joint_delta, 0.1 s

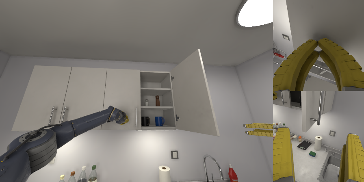R joints 78 67 -26 84 -90 66 -38, 646 -512 1531, 83 56 0, 56 -83 0, 110. L joints 120 22 -99 52 -113 40 136, 923 177 1567, 96 -22 -18, 25 38 89, 0. Camera 99 7 1583, 96 9 28, 9 -100 0

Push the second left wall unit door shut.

R499500501500501500499500 L492469498442499503491500
